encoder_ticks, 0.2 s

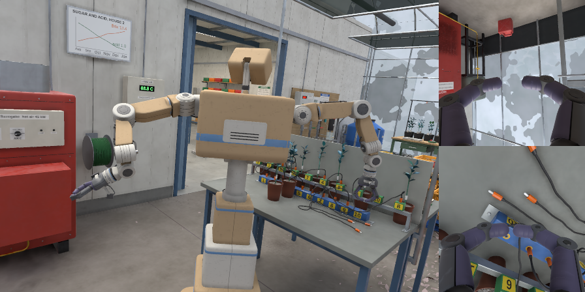R joints -2 106 -92 87 7 17 20, 23 -689 124, 5 -3 -100, 31 95 -1, 4, tips 0 -12 128, 0 9 127. L joints -66 64 -72 88 72 -66 65, -277 680 169, -18 84 -51, -98 -21 0, 25, tips 0 21 130, 0 -20 131. Torso joints 637. Base. Camera -1376 177 625, 98 -6 -18, -4 -100 9
2025,3254,1002,3037,2130,2246,2272,4,0,-12,128,0,9,127,1294,2777,1225,3045,2871,1293,2785,25,0,21,130,0,-20,131,637,0,0,2048

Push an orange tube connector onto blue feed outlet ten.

1966,3203,1084,2949,2051,2292,2066,31,0,-24,130,0,23,130,1294,2777,1225,3045,2871,1293,2785,25,0,21,131,0,-21,131,637,0,0,2048
